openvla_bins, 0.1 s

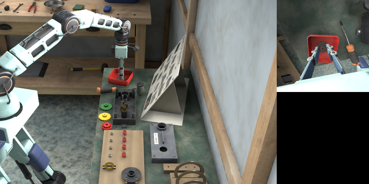R -91 -93 1951, -3 84 55, 1 55 -84, 30. Base. Camera 1051, 3 -83 -56

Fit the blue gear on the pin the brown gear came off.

128 120 121 128 128 128 55 128 128 128
